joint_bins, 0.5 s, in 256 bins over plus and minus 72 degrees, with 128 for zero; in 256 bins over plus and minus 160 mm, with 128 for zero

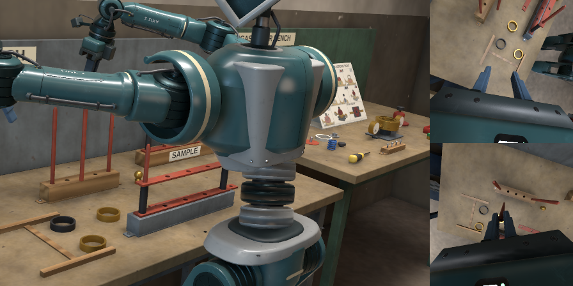R joints 100 5 -84 64 -90 89 31, 558 40 363, 20 13 -97, 50 -87 -1, 11. L joints 105 70 -99 89 -59 87 -54, 458 339 324, -2 -46 -89, -96 -24 14, 44. Torso joints 435. Base. Camera -722 989 700, 62 -73 -29, -73 -67 12

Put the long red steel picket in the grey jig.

128 128 128 128 128 128 128 0 128 128 128 128 128 128 128 102 128 106 91 140
